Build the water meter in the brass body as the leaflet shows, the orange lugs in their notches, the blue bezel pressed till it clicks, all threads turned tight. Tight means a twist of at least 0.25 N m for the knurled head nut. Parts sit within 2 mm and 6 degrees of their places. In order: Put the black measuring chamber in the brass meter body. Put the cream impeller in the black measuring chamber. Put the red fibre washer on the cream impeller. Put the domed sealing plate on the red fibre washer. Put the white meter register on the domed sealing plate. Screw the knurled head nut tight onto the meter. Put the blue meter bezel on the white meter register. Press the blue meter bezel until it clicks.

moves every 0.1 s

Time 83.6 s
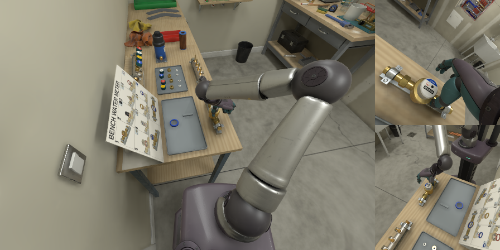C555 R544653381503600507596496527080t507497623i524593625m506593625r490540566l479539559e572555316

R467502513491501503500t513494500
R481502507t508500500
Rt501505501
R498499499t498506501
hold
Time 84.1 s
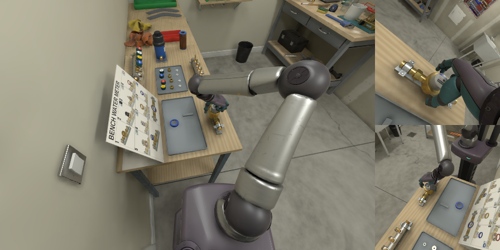C555 R537654383500600500596500526079t516499624i524593625m506593625r490540566l479539559e568559322

hold
Rt499501500
hold
R501499499
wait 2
R501499499t500506500i500495500m500495500
hold
Rt500506500i500495500m500495500
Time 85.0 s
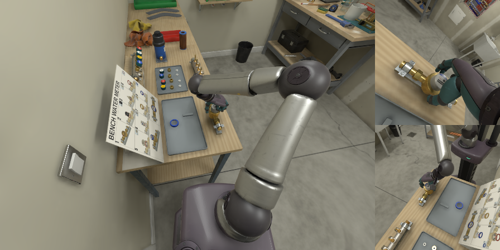C555 R537654383500600500596500526068t515506624i524588625m506589625r490540566l479539559e569559322

Rt500505500i500495500m500495500
Rt500505500i500495500m500495500
Rt500505500i500495500m500495500
Rt500505500i500495500m500495500
Rt500499500i500495500m500495500
Rt499500500i500499500m500499500
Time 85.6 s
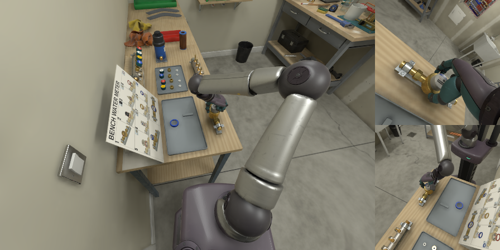C555 R537654383500600500596500526056t515510624i524580625m506581626r490540566l479539559e569559322

Rt500511500i499496500m500496499r500500499l500500499
R500499499t501523497i499491499m500491498r500500497l500500497
Rt502531494i499486498m500487497
Rt502529494m500486497r500500497l501500497
Rt502530493i499484497m500484496r500500497
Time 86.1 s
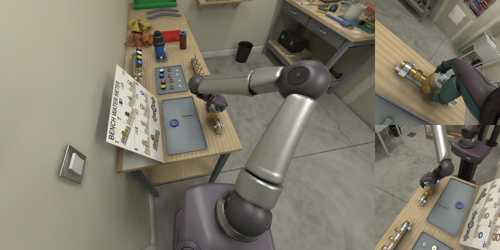C555 R537654383500600500596500526052t515513624i524580625m506581625r490540562l479539556e569559322

Rl501501498
Rr500500497l500500498
R501499499501502500500
R501499499501507500500i498485498r500501497l500500498
R501499499500519500500
R501499500500537500500
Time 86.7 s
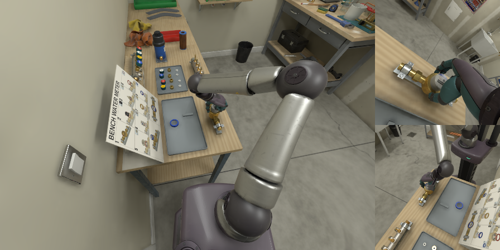C555 R537654383500600500599500516052t514513624i524579625m506580625r491541558l479540553e568560323

R501499499500553500500r499501498l500501499
R500499499500563500500e485528527
R500499499500567500500t505531494r499501499l500501499
R500499498500568500500
R499499498500568500500t509530494r500501499l500501499
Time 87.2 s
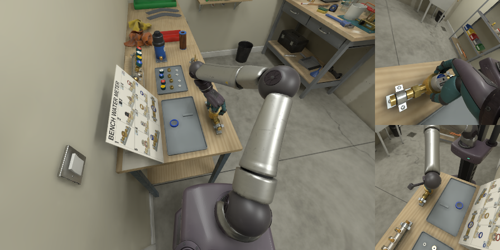C555 R537654383500600501577500436052t509513624i525578625m507581625r490542556l478541551e562569332

R499499498500568500500
R499499498500568500500t513530494m498483496
R499499499500569501500
R500499500500570500500t519530494i496485497
R503500502500571500500t522529494i496483497m499486497e540513490
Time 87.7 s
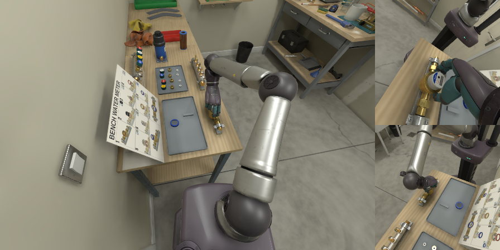C555 R536654382500600500498500400044t504518623i525580625m506575624r490543555l478542551e567576335

R506499502500562500500t524527494i496481496m499489497e547516487
R510499501500542500500t512524495i497484498m500492498e540514488
R510499499
hold
hold
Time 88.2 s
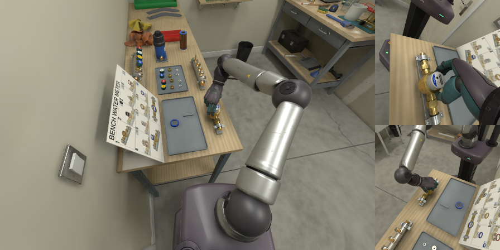C555 R536654383499600499455499411039t498523621i524579625m505573624r490543555l478542551e578580332

hold
Rt514516498i498488498m501494498
Rt506506500i499496500m500498500e507504498
Rt500499500i500501500m500501500
Rt501497500i500503500m500502500e509507498
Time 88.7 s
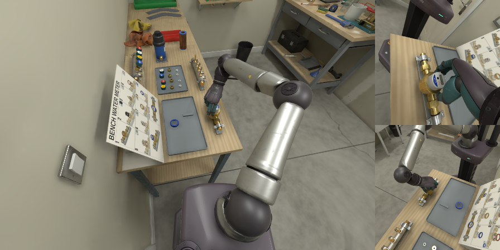C555 R536654383499600499454499411042t495522621i524581626m504577625r490543555l478542551e579581331

R507498499t502495501i500504500m501503500
R505496499t511481502i500514500m501513500r500498503l500499501
R500487501t518475502i499519499m502520500r500498506l501498505
R492478503501498500500t516481501i499510499m502519499r500499504l500498504
R475475510501496500500t509494501i499500500m501505500r500500506l501499506
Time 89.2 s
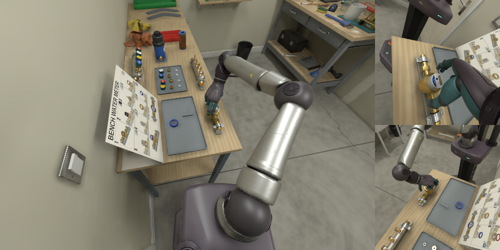C555 R536650383500600499454500411088t513496623i524598625m507599625r490541560l478540555e579581331

R458478517500494500500t503502501i500496500m500497500
R443487520500493500500r500500504l501499504
R435495519500493500500l500500502
R431501512500493500500r500500502l500500501
R429504505500493500500
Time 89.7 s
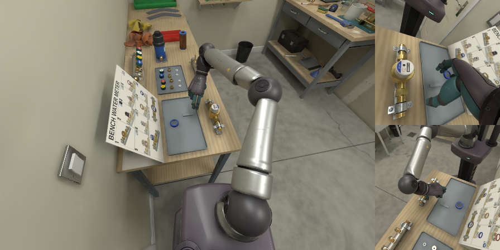C555 R513646390500600499462499408081t514499624i524595625m506595625r490541566l479539559e562585340

R429506496500492500500
R430507489500492500500
R432509480500492500500
R436510473500493501500
R442514464500493501500
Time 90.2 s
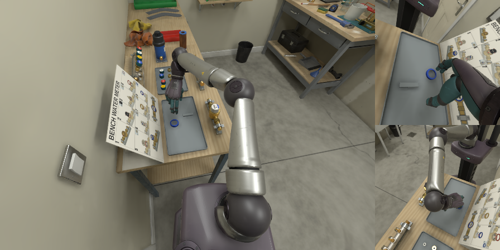C555 R486650385500600498472499404081t514499624i524595625m506595625r490541566l479539559e544589344

R450517459500493501500e486506502
R462520464500494501500e492511503
R473520474e494514504
R485515486500497501500e495511503
R493508493500499500500e496507502
